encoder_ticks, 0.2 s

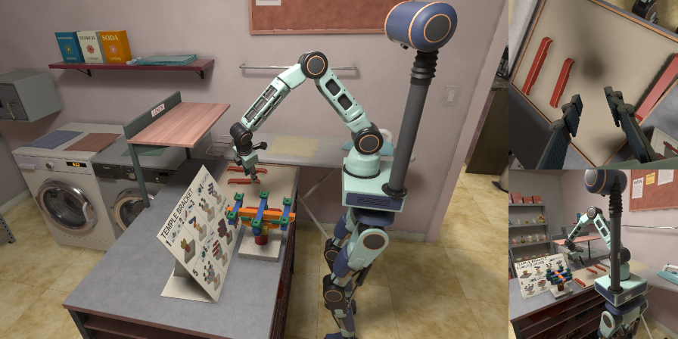R joints -6 34 18 103 -39 60 -1, 499 49 148, 2 -42 -91, -74 60 -30, 42. Torso joints 431. Base. Camera 182 1160 844, 22 -84 -50, -97 -24 -3
1978,2438,2249,3217,1601,2733,2031,42,431,0,0,2048

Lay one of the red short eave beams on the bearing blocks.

2104,2456,2252,3207,1658,2631,2036,42,430,0,0,2048
